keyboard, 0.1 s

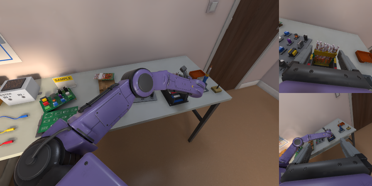R 360 165 75, -18 35 92, 95 30 7, 94. L 217 494 611, -25 39 88, 96 -2 28, 85. Base. Head 35 46. Camera 610, 0 72 69, 100 0 0

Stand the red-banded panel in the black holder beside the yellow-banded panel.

L> a8 r4 s13 k1 q2 l2
